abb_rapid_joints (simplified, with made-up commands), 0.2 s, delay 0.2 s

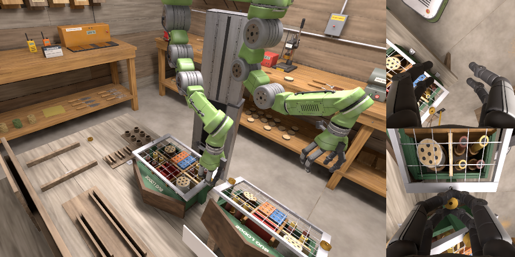R joints -46 33 24 39 141 117 22, 468 209 956, 0 0 -100, -97 25 0, 0, tips 20 0 144, 18 8 148, -18 3 145, -18 -4 145. L joints 59 -17 76 59 74 -163 -43, 290 542 1061, 0 0 -100, -54 84 0, 70, tips 19 43 147, 18 -43 147, -18 -43 147, -18 43 147. Torso joints 834. Base. Camera 1009 384 1581, -74 -36 -57, -48 88 7
T_ROB_R: MoveAbsJ [-46.3,32.5,23.9,39.2,140.7,117.2,21.6], v10, fine, tool0;
T_ROB_R: g_MoveTo 0.0;
T_ROB_R: Set_thumb [20.2,0.0,144.0];
T_ROB_R: Set_index [18.4,8.3,148.3];
T_ROB_R: Set_middle [-18.4,2.6,144.7];
T_ROB_R: Set_ring [-18.4,-3.8,145.5];
T_ROB_L: MoveAbsJ [58.6,-17.0,75.7,59.3,73.7,-163.4,-42.5], v10, fine, tool0;
T_ROB_L: g_MoveTo 69.6;
T_ROB_L: Set_thumb [18.5,42.9,146.6];
T_ROB_L: Set_index [18.4,-42.7,147.1];
T_ROB_L: Set_middle [-18.4,-42.9,147.1];
T_ROB_L: Set_ring [-18.4,42.6,146.7];
Set_torso [833.9];
Set_base [0.0,0.0,0.0];

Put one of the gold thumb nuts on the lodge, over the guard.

T_ROB_R: MoveAbsJ [-45.3,27.4,26.0,42.5,140.3,117.9,20.2], v150, fine, tool0;
T_ROB_R: Set_thumb [18.2,16.0,135.0];
T_ROB_R: Set_index [18.4,-24.7,127.3];
T_ROB_R: Set_middle [-18.4,-22.4,128.7];
T_ROB_R: Set_ring [-18.4,22.3,129.4];
T_ROB_L: MoveAbsJ [58.7,-16.7,75.4,59.2,73.6,-163.3,-42.7], v10, fine, tool0;
T_ROB_L: Set_thumb [18.5,43.1,146.6];
T_ROB_L: Set_index [18.4,-43.0,147.1];
T_ROB_L: Set_middle [-18.4,-43.2,147.1];
T_ROB_L: Set_ring [-18.4,43.0,146.7];
Set_base [0.1,0.1,0.0];
